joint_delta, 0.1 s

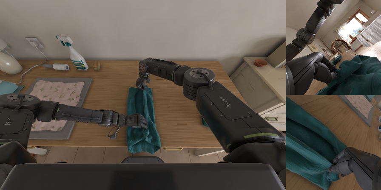R joints 77 2 -102 45 97 -64 -45, 579 -10 835, -3 -44 -90, 7 90 -44, 0, tips 14 34 106, 19 45 106, 3 42 106, -10 38 102, -23 40 92. L joints 67 45 -121 115 38 19 10, 310 -11 854, 0 -64 -77, 0 77 -64, 0, tips 12 -33 104, 18 -42 106, 3 -40 106, -10 -38 102, -24 -40 92. Torso joints 742. Base. Head 0 54. Camera 127 1 1402, 58 0 -81, 0 -100 0

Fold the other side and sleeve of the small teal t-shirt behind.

R500499500498500500499500t504540476i497477489m501488493r500500500l500500500 L501500500500500501501500t506466479i497521488m501512493l500500500 B500500500
